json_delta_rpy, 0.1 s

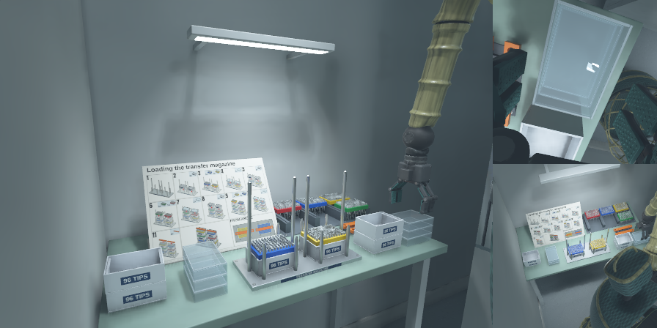R 376 -625 118, 0 -1 -100, -91 41 -1, 97. Base. Camera 216 389 423, 65 -74 -18, -75 -66 0

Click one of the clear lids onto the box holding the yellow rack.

{"arm": {"position": {"x": 0.4, "y": 0.4, "z": -11.6}, "rotation": {"roll": 0.2, "pitch": 0.5, "yaw": -0.5}}}
